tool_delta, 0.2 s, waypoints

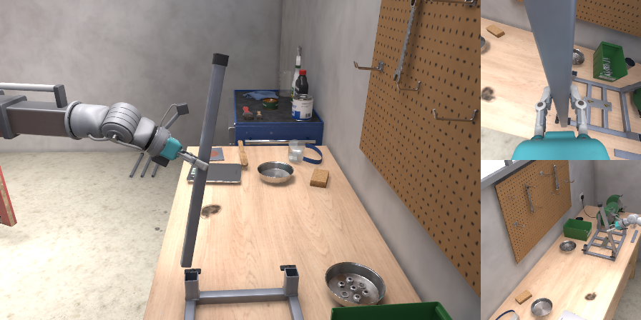R -89 373 778, 82 55 15, 29 -18 -94, 25. Camera 728, 0 42 91, 100 0 0

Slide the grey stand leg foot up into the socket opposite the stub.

R502529476493511513475
